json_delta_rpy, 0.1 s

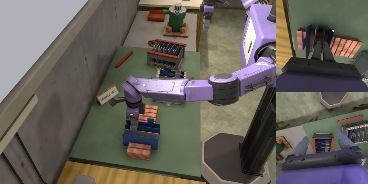R 320 -240 292, 0 0 -100, 0 100 0, 94. L 592 397 111, 0 0 -100, 3 -100 0, 13. Base. Camera 406 1103 944, 17 -73 -66, -98 -21 -2

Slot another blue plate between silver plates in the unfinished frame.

{"left": {"grip": 0.00}}
